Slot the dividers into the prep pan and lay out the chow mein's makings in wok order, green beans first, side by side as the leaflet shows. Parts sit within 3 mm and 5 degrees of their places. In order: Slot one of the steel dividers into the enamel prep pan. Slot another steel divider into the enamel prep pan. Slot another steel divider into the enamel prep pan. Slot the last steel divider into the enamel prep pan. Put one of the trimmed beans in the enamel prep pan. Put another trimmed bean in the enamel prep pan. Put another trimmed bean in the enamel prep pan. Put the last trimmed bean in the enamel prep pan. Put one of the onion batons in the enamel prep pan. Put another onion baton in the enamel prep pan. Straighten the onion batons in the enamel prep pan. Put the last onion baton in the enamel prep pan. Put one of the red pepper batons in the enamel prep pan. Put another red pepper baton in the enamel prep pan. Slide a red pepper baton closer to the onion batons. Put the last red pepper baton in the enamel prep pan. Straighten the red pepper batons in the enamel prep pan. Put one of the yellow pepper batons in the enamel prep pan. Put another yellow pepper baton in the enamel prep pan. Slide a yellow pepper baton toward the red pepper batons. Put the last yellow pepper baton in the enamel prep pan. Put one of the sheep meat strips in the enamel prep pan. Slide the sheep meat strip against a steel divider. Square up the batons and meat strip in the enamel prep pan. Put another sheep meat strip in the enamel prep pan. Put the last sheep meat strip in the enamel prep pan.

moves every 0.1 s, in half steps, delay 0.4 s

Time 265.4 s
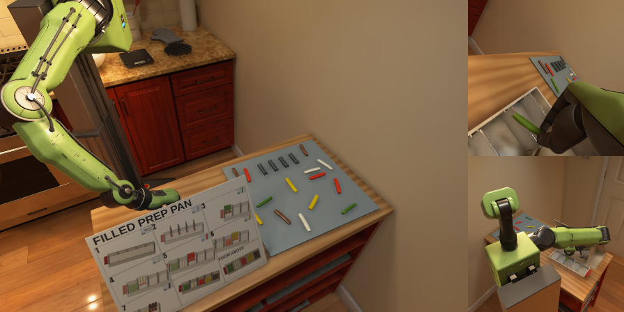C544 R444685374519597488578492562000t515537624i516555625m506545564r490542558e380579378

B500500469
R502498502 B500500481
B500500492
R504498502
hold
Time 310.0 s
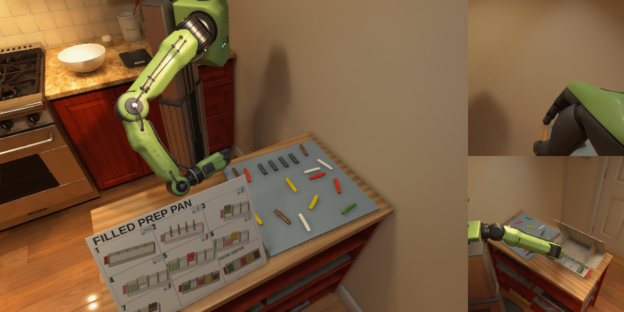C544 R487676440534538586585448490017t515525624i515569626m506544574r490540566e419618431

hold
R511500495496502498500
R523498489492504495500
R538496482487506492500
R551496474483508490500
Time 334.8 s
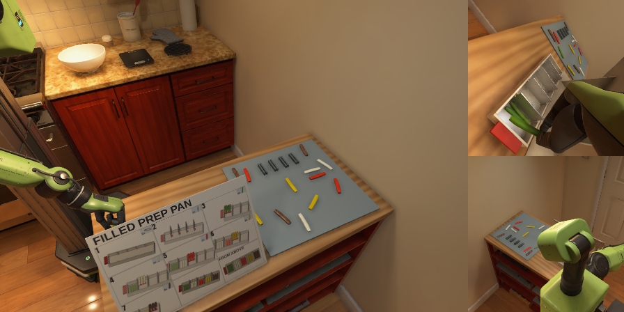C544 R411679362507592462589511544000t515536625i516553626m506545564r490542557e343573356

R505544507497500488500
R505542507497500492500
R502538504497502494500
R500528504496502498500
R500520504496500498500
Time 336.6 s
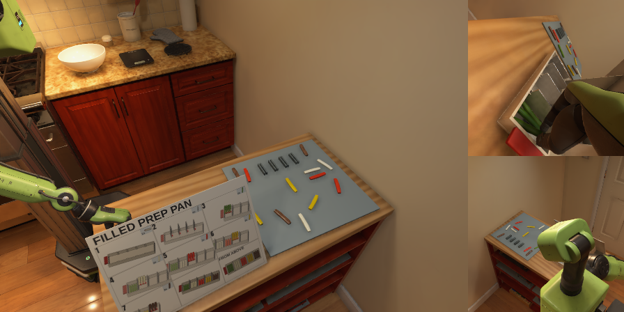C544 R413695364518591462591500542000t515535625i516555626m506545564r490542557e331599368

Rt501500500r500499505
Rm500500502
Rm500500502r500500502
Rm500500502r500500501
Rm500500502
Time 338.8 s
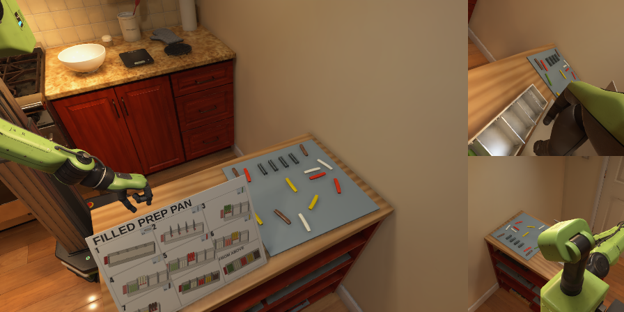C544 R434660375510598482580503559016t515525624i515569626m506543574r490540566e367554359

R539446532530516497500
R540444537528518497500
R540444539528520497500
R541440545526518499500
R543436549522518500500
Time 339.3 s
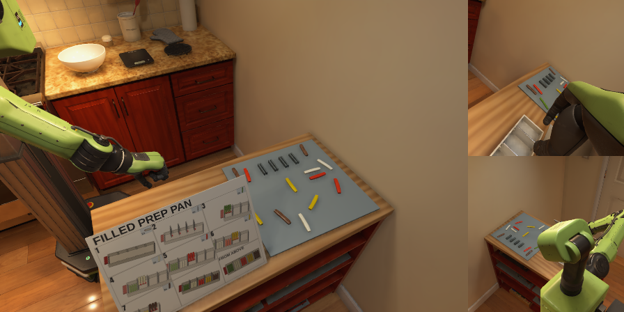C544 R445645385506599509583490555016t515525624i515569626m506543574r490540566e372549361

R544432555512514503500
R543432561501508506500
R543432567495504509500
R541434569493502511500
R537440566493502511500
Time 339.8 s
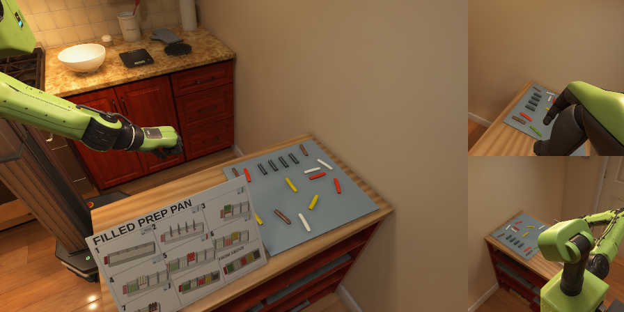C544 R457628398508596528591481537016t515525624i515569626m506543574r490540566e375543363

R531446562495504511500
R526456553497504510500
R519464544497504506500
R513474532498504504500
R508484521
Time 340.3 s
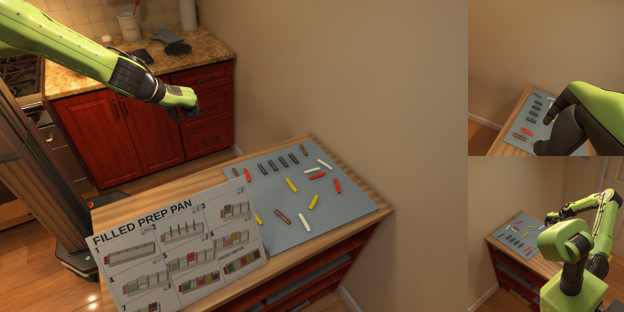C544 R467611416499597523594493535016t515525624i515569626m506543574r490540566e391521380

R503492510
hold
R500500500502500500500
hold
hold
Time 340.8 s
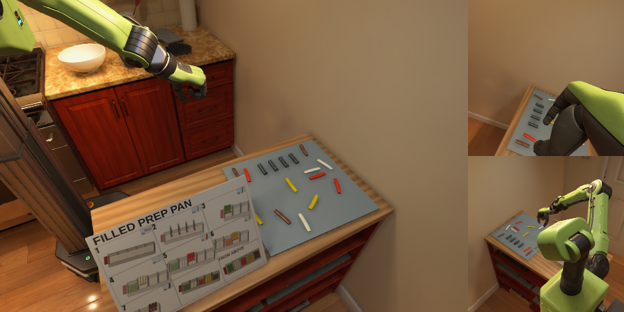C544 R471605424496598521595497532016t515525624i515569626m506543574r490540566e395514389

R500498500
hold
B503500501
B512500504
B525500509
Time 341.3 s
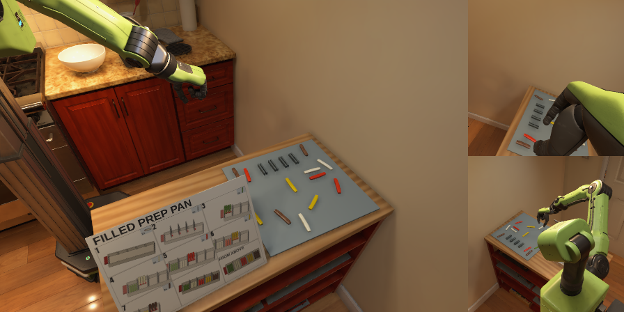C544 R471605424496598521595497532016t515525624i515569626m506543574r490540566e395514389

B537500513
B548501517
B556501521
R506502505 B560501521
B561501521
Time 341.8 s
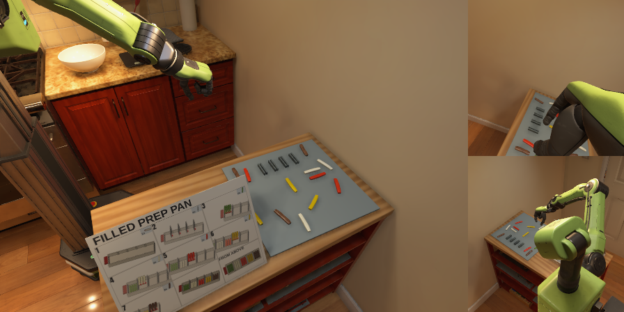C544 R477604428496598522594496534016t515525624i515569626m506543574r490540566e401514392

B560501521
B556501520
B549501518
B540501514
B528501509
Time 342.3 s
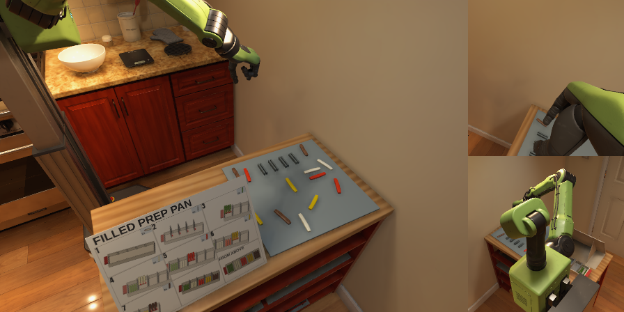C544 R514605457494598521591497542016t515525624i515569626m506543574r490540566e442514415

B515500504
B504500496
B499500483
B499500467
R498500496 B500500453
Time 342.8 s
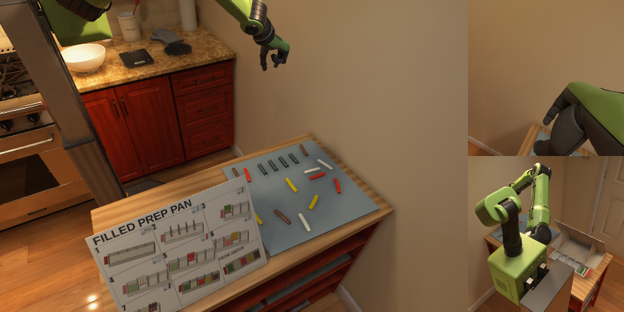C544 R533605475492598520589498546016t515525624i515569626m506543574r490540566e463514428

B500500442
R502502498 B500500434
R498498498 B500500432
B500500436
B500500444
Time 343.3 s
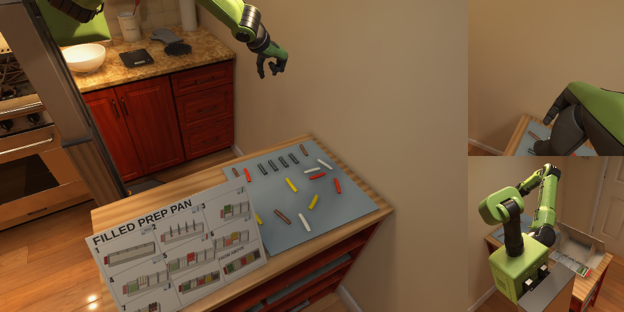C544 R528605451495598521594497534016t515525624i515569626m506543574r490540566e452514414

B500500456
B500500470
R504500504 B500500487
R501500506
hold
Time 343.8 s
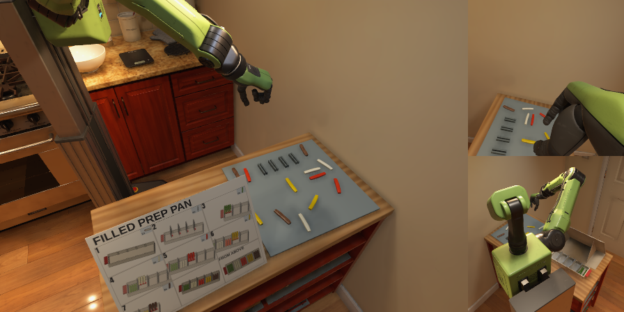C544 R513605413501598522599497511016t515525624i515569626m506543574r490540566e431515395

R502500502
hold
hold
hold
R500502500
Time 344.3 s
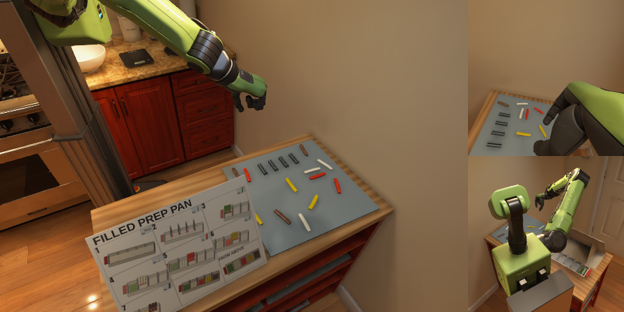C544 R511605411501598522600497509016t515525624i515569626m506543574r490540566e429514394

R500510502e500510500
R500518502e500520500
R500526500e500528500
R502532500e500532500
R502540500e500540500
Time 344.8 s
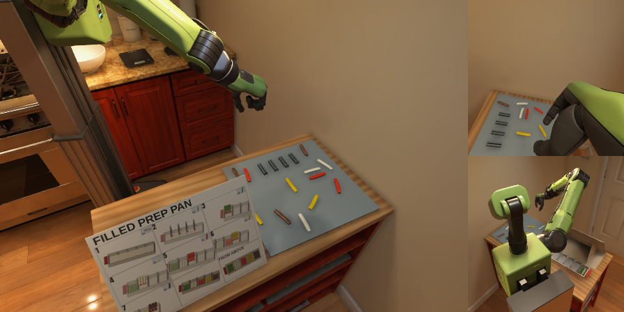C544 R511606411501598522600497509016t515525624i515569626m506543574r490540566e430515394

R502546500e502544500
R500552500e504546500
R500554500e504546502
R500550502e502544502
R502548502e502544502
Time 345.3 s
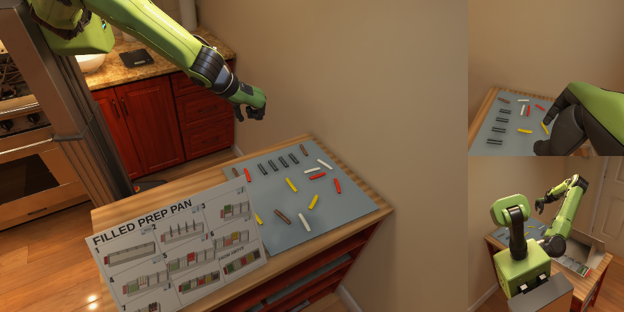C544 R511616411501598522600497509016t515525624i515569626m506543574r490540566e430525394

R502546500e502544500
R502546500e502544500
R502546500e500544500
R502546500e500544500
R502546500e500544500
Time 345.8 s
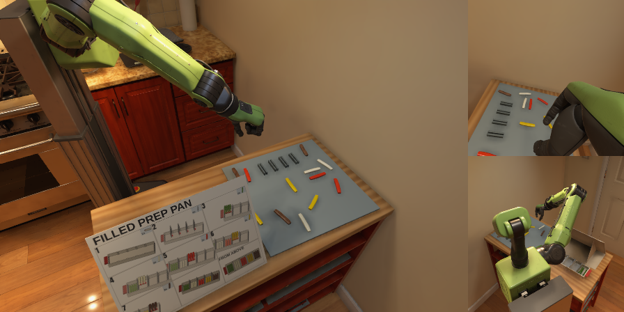C544 R511629411501598521600498509016t515525624i515569626m506543574r490540566e430538395

R502546500e500544500
R502546502e502544500
R502542502e500542500
R502544500e500542500
R502544500e500544500
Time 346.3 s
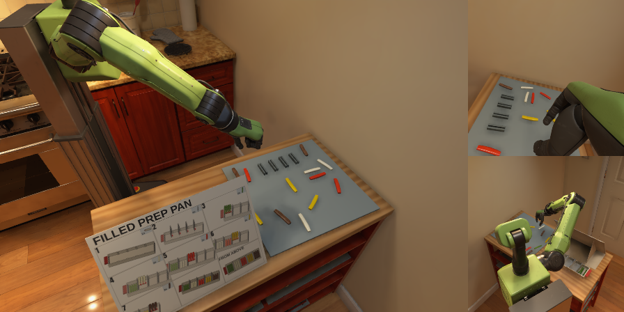C544 R511642410501598521600497509016t515525624i515569626m506543574r490540566e430551394

R502546500e500544500
R502548500e502544500
R502548500e502544500
R502544502e500544500
R502544502e500544500
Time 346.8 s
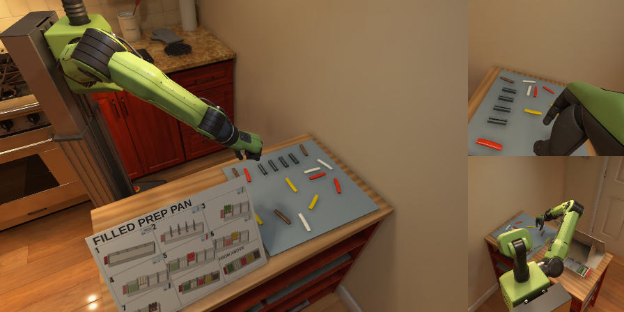C544 R511654411501598521600497509016t515525624i515569626m506543574r490540566e430563394

R500546500e500544500
R502546500e500544500
R502546500e500544500
R502546500e500544500
R502544500e500544500
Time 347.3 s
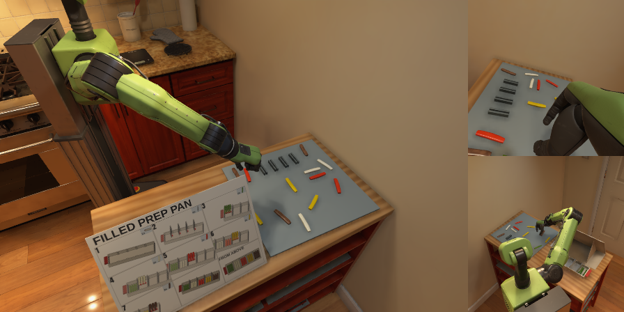C544 R511667411501598521600497509016t515525624i515569626m506543574r490540566e430575395

R502542500e500544500
R502538500e498542500
R500532500e496538498
R500524500e498528498
R500514502e500516500
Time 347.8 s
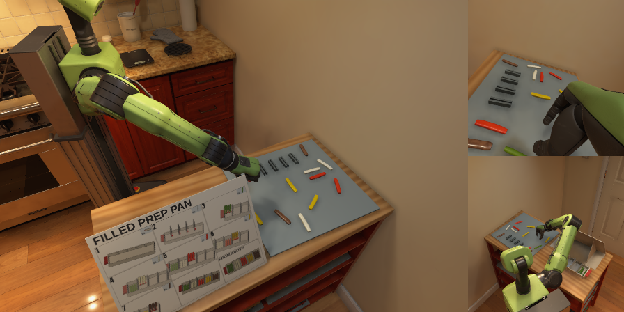C544 R511679411501598521600497509016t515525624i515569626m506543574r490540566e430588395

R500506502
hold
R498502500
hold
hold
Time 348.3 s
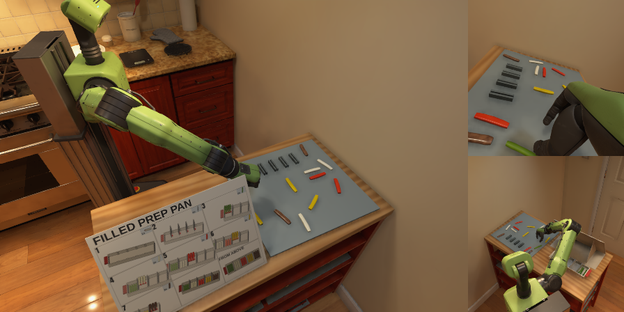C544 R512684411501598522600497509016t515525624i515569626m506543574r490540566e430594394

R498512500498500500500
R496524498494500501500
R492538495490500501500
R492550495486500500500
R492552497484502502500
R494546499486502500500
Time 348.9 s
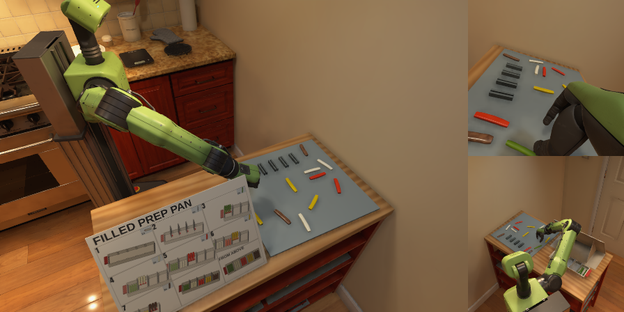C544 R511686410501598520600497509016t515525624i515569626m506543574r490540566e430595395

R496534502488500501500
R498522502490500501500
R500510500
R500504500
R500502500
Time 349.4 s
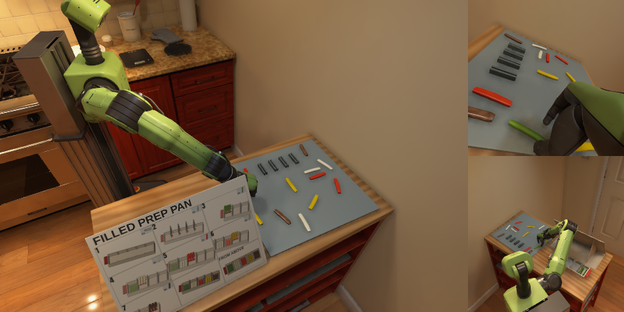C544 R509699409500600508600499508016t515525624i515569626m506543574r490540566e436598398

Ri500500499
Rt500505500i500494500
Rt500506500
R500502500500498502500
Rt500505500i501493500
Rt500505500i501492500
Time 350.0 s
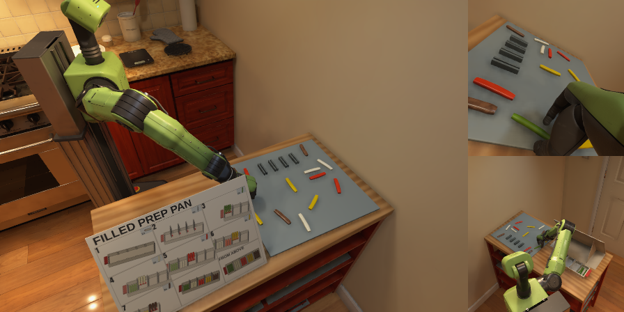C544 R509701409500600505600500508016t515525625i515568625m506543574r490540566e437598399

R498504500500500500500i501492499
Rt500505500i501491499
Rt500505500i501492499
Rt500505500
Rt500503499i501496499
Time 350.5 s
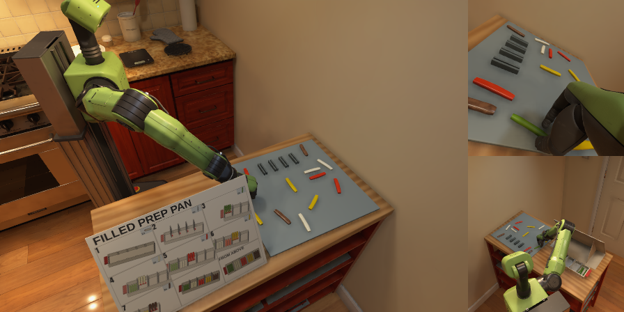C544 R509700409500600504600500509003t515533625i516560627m506543574r490540566e437598399

Rt500507497i501493497m500500498r500500498
Ri501492497m500500497r500500497
Rt501509497i502490497m500500497
Rm500500497r500500497
Rm500500497r500500497
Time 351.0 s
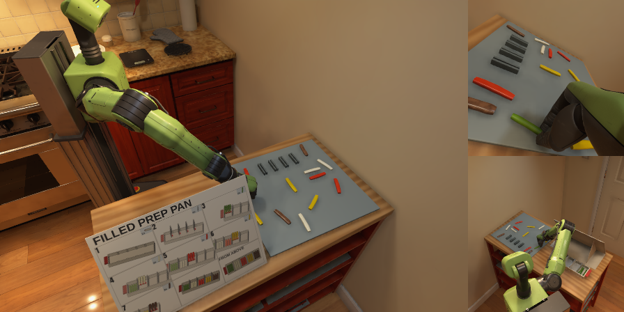C544 R509701409500600504600500509000t515536625i516555626m506543574r490540566e437598399

hold
Rm500500497r500500497
hold
R498498502m500500497r500501498
R498492502e500490500
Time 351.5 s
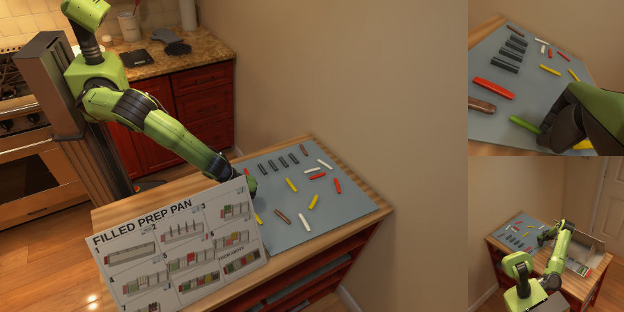C544 R509701409500600504600500509000t515537624i517554626m506543569r490540561e437598399

R498480500e502478500
R500470500i500492497m500501498r500501499e502470500
R500464500e500464500
R500456500e498460498
R498450500e494454497
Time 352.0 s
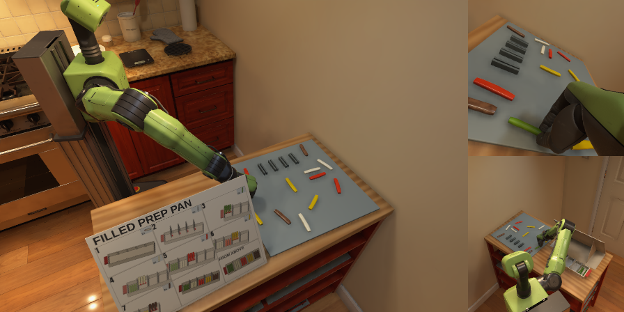C544 R509699409499600504600500509000t515537624i517553626m506543566r490541558e437596399

R498444502e492454495
R498448502e496454498
R498454500e500456500
R498456500e500458500
R500454500e500456500
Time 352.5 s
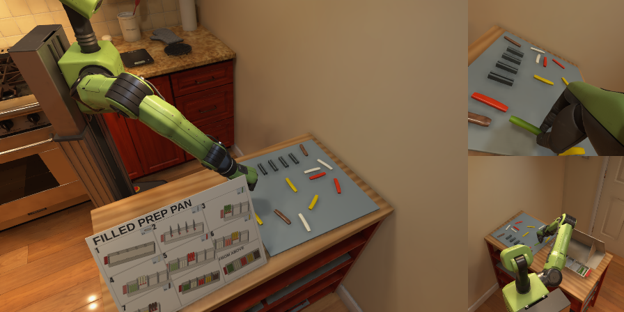C544 R509686409500600505600500510000t515537624i516554626m506544564r490542557e437585398

R500452500e498456500
R498452500e498456500
R498452500e498456500
R498454502e500456500
R500454502e500456500
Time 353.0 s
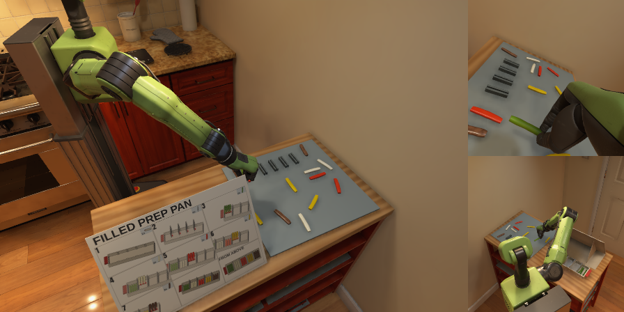C544 R509674409500600505600500510000t515537624i516554626m506544564r490542557e437572398

R500452500e500456500
R498452500e498456500
R498454500e498456500
R498454500e500456500
R498456500e500456500
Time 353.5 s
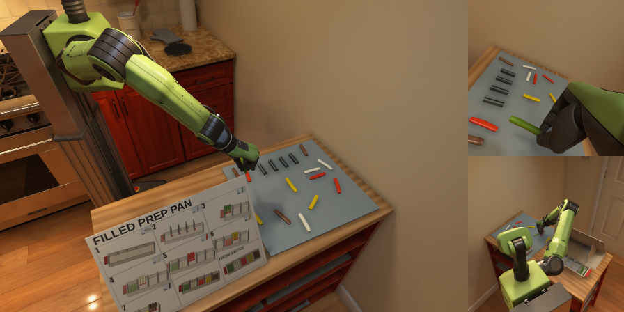C544 R509661409500600505600499510000t515537624i516554626m506544564r490542557e436559398

R498456502t502509498e502456500
R498454502e500456500
R500452500e500456500
R500454500e500456500
R498454500e500456500
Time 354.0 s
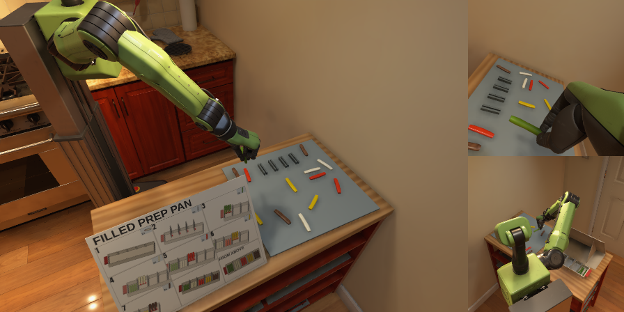C544 R509649409500600505600500510000t515537624i516554626m506544564r490542557e436547398

R498454502e500456500
R500454502e500456500
R500456500e502456502
R498460500e504458502
R498468500e506462503
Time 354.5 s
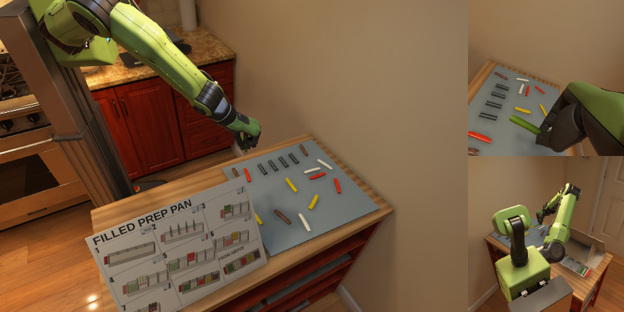C544 R509636409500600505600500510000t515537625i516554626m506544564r490542557e436535398

R500478500e504474502
R500486500e502486502
hold
hold
hold
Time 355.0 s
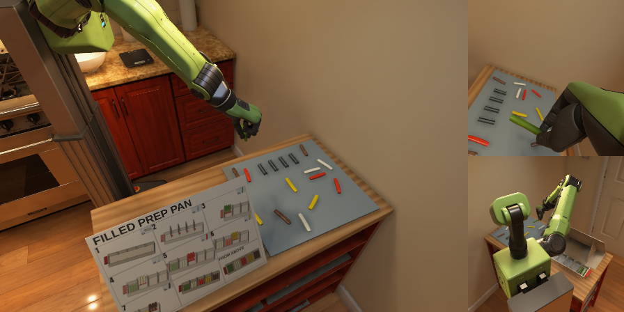C544 R509627409499600504600500509000t515537625i516554626m506544564r490542557e437524399

hold
R490504497502498502500
R477510489506496505500
R462518482511494507500
R446526476515492508500
R431534472521490508500
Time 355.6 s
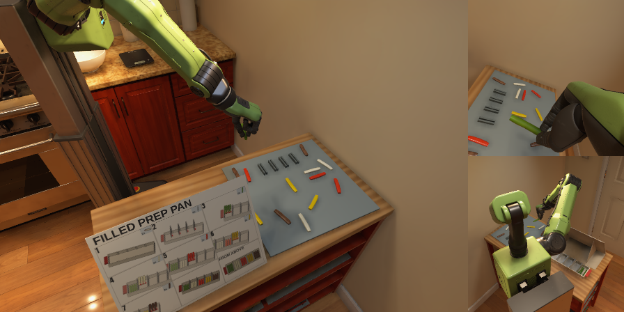C544 R509626409499600505600500509000t515537625i516554626m506544564r490542557e437524398

R417542473525486509500
R410544474527484507500
R410544478530484505500
R412544480526482505500
R411544484521480506500
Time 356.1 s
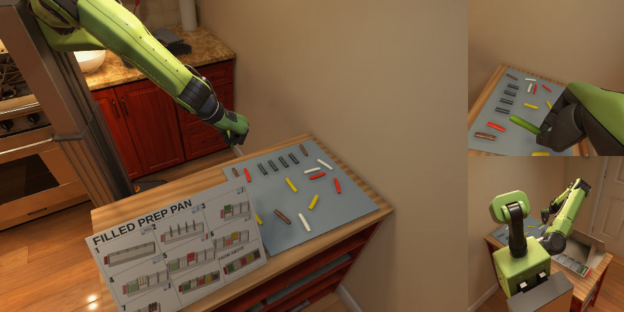C544 R494633403491598518598506517000t515537625i516554626m506544564r490542557e423534384

R409544486517478508500
R409542488513478508500
R411542490509478505500
R408542494510480501500
R406542496510484499500
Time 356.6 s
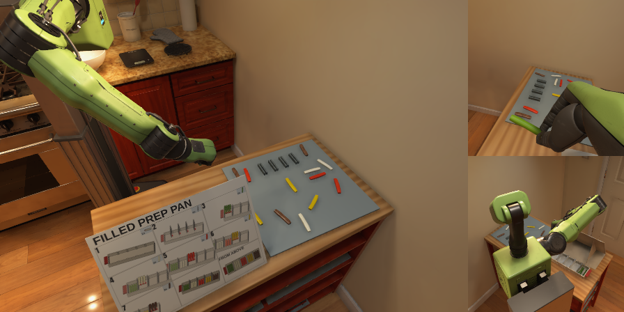C544 R469646398481590538593504535000t515537625i516554626m506544564r490542557e407550374

R406542496508488497500
R406542498509492493500
R405542500509498489500
R403542501508504485500
R403542503508508483500
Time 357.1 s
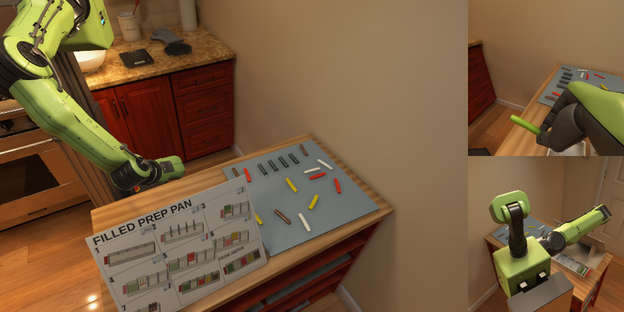C544 R443657396473586543586501551000t516537625i516554626m506544564r490542557e396559372

R403542507506512483500
R407542506502512482500
R429540490490508485500
R455538467479502490500
R494530445470498497500
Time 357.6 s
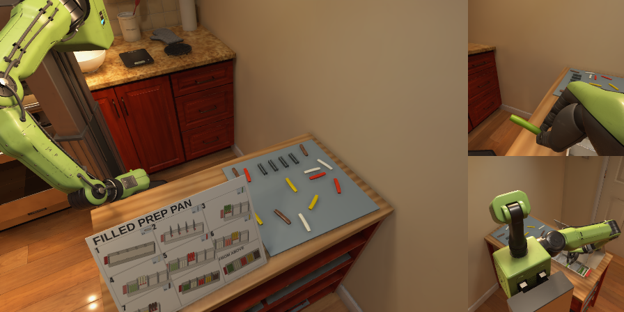C544 R417669396486585550586485549000t515537625i516554626m506544564r490542557e372571372

R524522430466496502500
R536518426465496504500
R536516430466498502500
R529514439466500500500
R524512448468502500500
